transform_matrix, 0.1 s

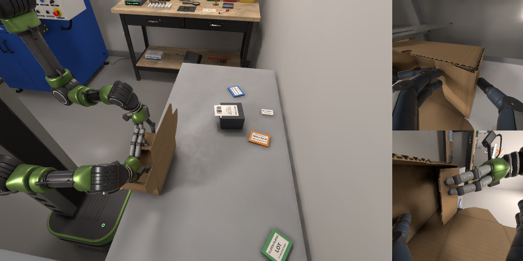R 533 20 101, 15 96 -23, -13 25 96, 126, tips 0 -91 135, 12 102 128, -12 102 129. L 504 95 66, 30 -41 -86, 16 91 -38, 63, tips 0 44 146, 12 -37 146, -12 -35 146. Base. Camera 803 -412 753, -11 65 -75, 99 17 0
right matrix: -0.980 -0.132 0.146 0.533 0.110 0.248 0.963 0.020 -0.163 0.960 -0.228 0.101; gripper: 0.126; thumb: 0.000 -0.091 0.135; index: 0.012 0.102 0.128; middle: -0.012 0.102 0.129
left matrix: -0.940 0.161 0.301 0.504 0.023 0.910 -0.414 0.095 -0.341 -0.382 -0.859 0.066; gripper: 0.063; thumb: 0.000 0.044 0.146; index: 0.012 -0.037 0.146; middle: -0.012 -0.035 0.146
base: 0.000 0.000 0.000

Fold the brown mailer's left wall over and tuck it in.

right matrix: -0.983 -0.123 0.139 0.532 0.109 0.226 0.968 0.022 -0.151 0.966 -0.209 0.092; thumb: 0.000 -0.109 0.118; index: 0.012 0.102 0.129; middle: -0.012 0.103 0.128
left matrix: -0.938 0.156 0.310 0.507 0.027 0.924 -0.381 0.097 -0.346 -0.349 -0.871 0.059; gripper: 0.046; thumb: 0.000 0.034 0.145; index: 0.012 -0.034 0.146; middle: -0.012 -0.031 0.146
